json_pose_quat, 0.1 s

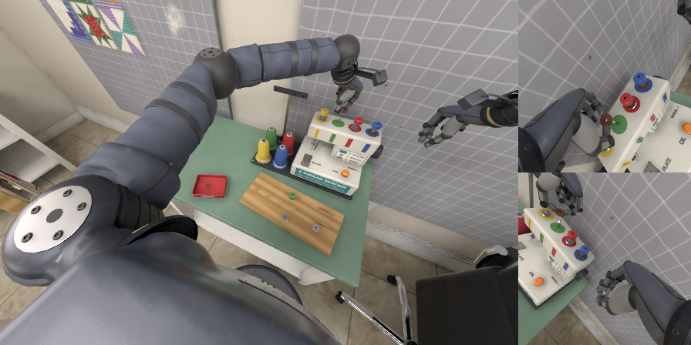R 667 -182 286, -1 0 -100, 91 40 -1, 3, tips 15 37 124, 24 55 125, 6 55 125, -10 43 56, -22 42 51. L 718 65 263, 0 0 -100, -94 35 0, 10, tips 17 -29 107, 18 -63 108, 6 -44 66, -10 -40 59, -21 -40 54. Base. Head 32 54. Camera 113 37 631, 49 30 -81, 52 -85 0
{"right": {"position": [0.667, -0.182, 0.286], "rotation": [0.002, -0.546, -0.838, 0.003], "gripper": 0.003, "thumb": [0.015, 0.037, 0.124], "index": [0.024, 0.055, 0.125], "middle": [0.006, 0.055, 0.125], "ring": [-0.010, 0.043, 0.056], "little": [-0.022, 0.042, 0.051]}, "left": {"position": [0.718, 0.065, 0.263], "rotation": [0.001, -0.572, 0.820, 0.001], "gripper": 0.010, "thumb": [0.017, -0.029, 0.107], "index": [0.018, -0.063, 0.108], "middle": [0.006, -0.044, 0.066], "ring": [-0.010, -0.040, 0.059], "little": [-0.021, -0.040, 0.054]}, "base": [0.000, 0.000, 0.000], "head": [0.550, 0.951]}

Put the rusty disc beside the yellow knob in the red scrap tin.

{"right": {"position": [0.666, -0.181, 0.286], "gripper": 0.000, "thumb": [0.016, 0.044, 0.122], "index": [0.023, 0.052, 0.124], "middle": [0.006, 0.051, 0.123], "ring": [-0.011, 0.042, 0.057]}, "left": {"position": [0.690, 0.081, 0.285], "rotation": [0.000, -0.561, 0.828, 0.001], "gripper": 0.000, "thumb": [0.017, -0.032, 0.105], "index": [0.019, -0.059, 0.106], "middle": [0.006, -0.045, 0.064], "little": [-0.021, -0.040, 0.053]}, "head": [0.548, 0.950]}
